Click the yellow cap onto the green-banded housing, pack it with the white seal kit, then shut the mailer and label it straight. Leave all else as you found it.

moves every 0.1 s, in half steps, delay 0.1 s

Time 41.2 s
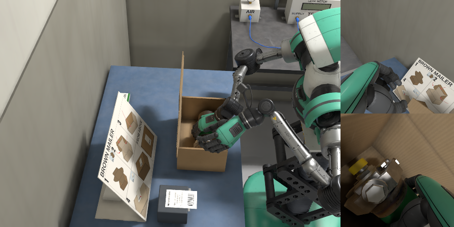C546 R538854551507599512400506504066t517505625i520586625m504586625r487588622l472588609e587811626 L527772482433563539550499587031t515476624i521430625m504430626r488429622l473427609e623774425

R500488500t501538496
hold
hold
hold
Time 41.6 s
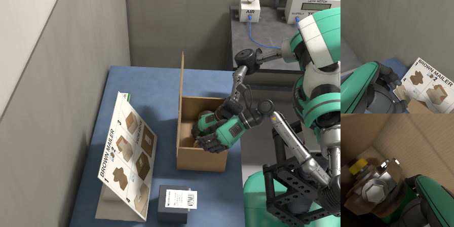C546 R538854551507599512400507504066t518505625i520586625m504586625r487588622l472588609e587812626 L527772482433563539550499587031t515476624i521430625m504430626r488429622l473427609e623774425

hold
Rt500536496i500479498
R502500501t499517500i500490500m500495499r500498500l500498500
Rt500499500i500500501m500501500r500501500l500501500
Ri500501500l501500500
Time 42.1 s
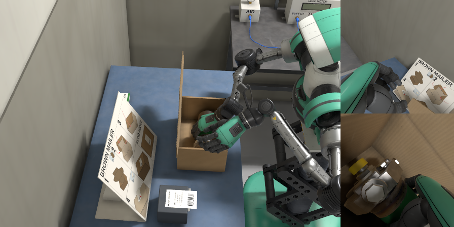C546 R538854551506599511400506504068t518504625i520586625m504586625r487588622l472588609e587812626 L527772482433563539550499587031t515476624i521430625m504430626r488429622l473427609e623774425

Rt500499500i500501500m500502500r500502500l500502500
Rt500501501i500501500m500502500r500503500l500502500
R500500500t500499501i500502500m500503500r500504500
R500500500501500498500t499493500i500512500m500511500r500509500l500509496
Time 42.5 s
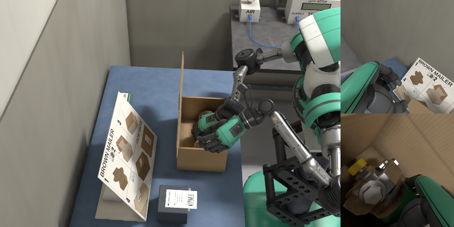C546 R539854551506599512400506504075t518499625i520589625m504589626r487591622l472591609e587812626 L527772482433563539550499587031t515476624i521430625m504430626r488429622l473427609e624774425

Rt498488498i501516499m500514500r500510500l500512494
Rt497488496i501511499r500510500l500510495
Rt497492497
hold
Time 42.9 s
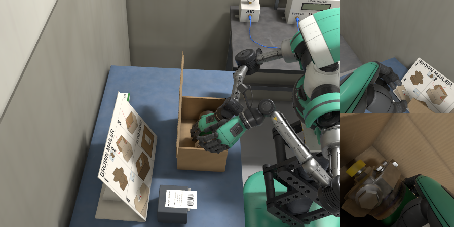C546 R539854551507599512400506504096t516483621i521604625m504603626r487604622l473600605e587812625 L527772482433563539550499587031t515476624i521430625m504430626r488429622l473427609e624774425

Rt498500500
Rt498501500
Rt499502501
Rt499503501
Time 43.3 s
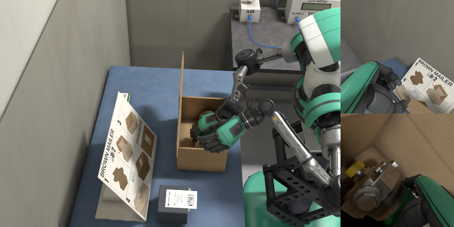C546 R539854551507599512400506504096t514483621i521604625m504603626r487604622l473600604e587812625 L527772482433563539550499587031t515476624i521430625m504430626r488429622l473427609e624774425

Rt500504502
hold
R500492500t500505502
R500482500
R500462500t500503501
R500444500
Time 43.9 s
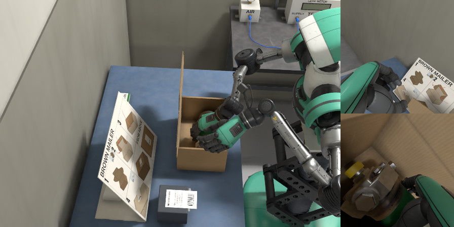C546 R539853551507599512400507504096t514487623i521604625m504603626r487604622l473601604e587811626 L527772482433563539550499587031t515476624i521430625m504430626r488429622l473427609e623774425

R500428500
R500422500
R500416500t501501500r500500499e479464493
R500416500i500499501m500499500r500499499l499501499e480460491
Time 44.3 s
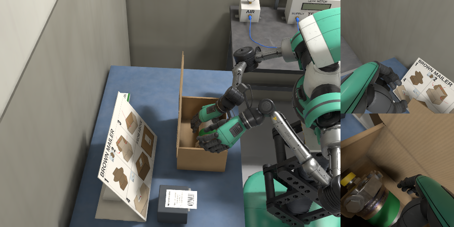C546 R539839551507599512400507504096t514489623i521604625m504603626r487604622l473601604e584807625 L527772482433563539550499587031t515476624i521430625m504430626r488429622l473427609e623774425

R500422500t501498500i500502500m500503500r500503500l499504498e482462492
R499428502e482452496
R500434500e480438504
R500436500e482424505
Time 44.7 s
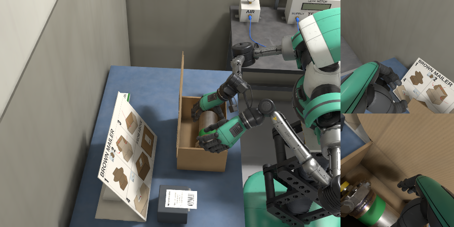C546 R539822551507599512400507504096t515488623i521605625m504605626r487607622l472603603e580798624 L527772482433563539550499587031t515476624i521430625m504430626r488429622l473427609e623774425

R500452500e489442506
hold
hold
hold
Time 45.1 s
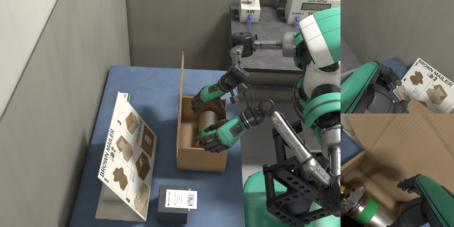C546 R539813551507599512400507504096t515488623i521604625m504606626r487607622l472605602e578787625 L527772482433563539550499587031t515476624i521430625m504430626r488429622l473427609e624774425

hold
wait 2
R497500501
hold
hold
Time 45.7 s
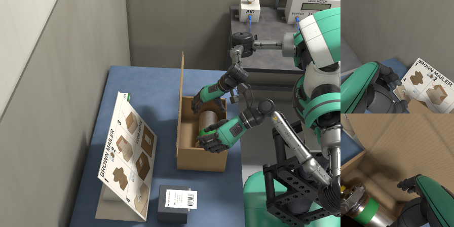C546 R538813551507599512400507504096t515488623i521604625m504606626r487607622l472605602e578787625 L527772482433563539550499587031t515476624i521430625m504430626r488429622l473427609e624774425

hold
R502500501
Ri499502499m500492500r500497500
R500500500i497502499m500465493r500477500l501490505
Ri496502499m501444471r501447485l504460505
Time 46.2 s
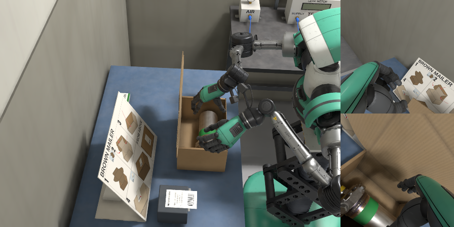C546 R538813551507599512400507504095t516488623i519603625m504593625r487600623l472603603e578787625 L527772482433563539550499587031t515476624i521430625m504430626r488429622l473427609e623774425

Ri496502499m502450455r503439455l507438484
Rm502474462r502460447l506448456
Rr502486465l503475456
Rm500498493l501497476
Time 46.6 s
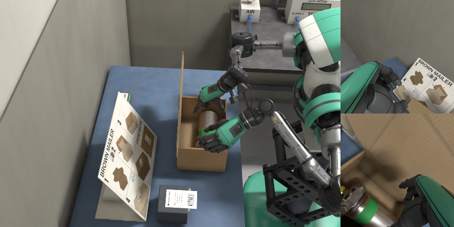C546 R538813551507599512400507504071t516489623i516605624m506544581r489540575l478538576e578787625 L527772482433563539550499587031t515476624i521430625m504430626r488429622l473427609e623774425

Rm500500494r501500498
Rr500500498l501500498 B500499501
Rr500500498 B501496508
Rr500500498l500500498 B502490521
